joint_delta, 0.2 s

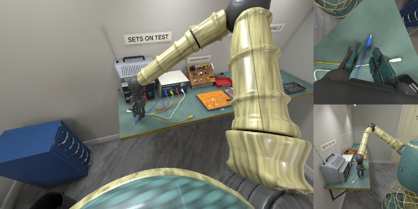R joints 127 28 41 119 -67 -48 -55, 617 -81 45, -4 6 -100, 84 54 0, 32. Torso joints 542. Camera 127 -28 614, 67 -24 -70, -34 -94 0

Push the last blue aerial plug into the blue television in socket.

R489492492497489515508492
